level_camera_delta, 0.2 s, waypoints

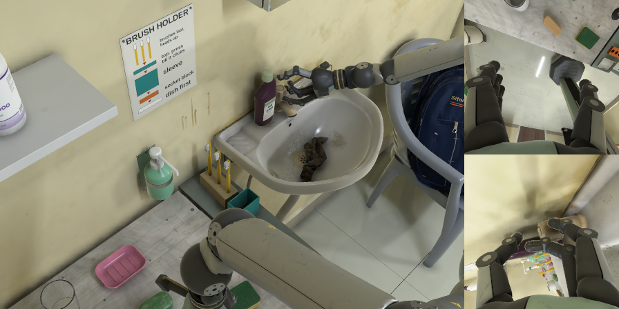R 180 1073 1218, -94 33 12, 32 95 -4, 8, tips 0 -42 145, 23 19 146, 0 -16 121, -23 22 145. L -27 919 383, 0 100 0, 53 0 85, 126, tips 0 76 145, 23 -74 147, 0 -74 147, -23 -74 147. Base. Camera 1259, 1 75 66, 100 -1 0

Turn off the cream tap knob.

R488498501500511503501t500500500i500500500m500500501r500498502 L498501501500500500500 B500500499
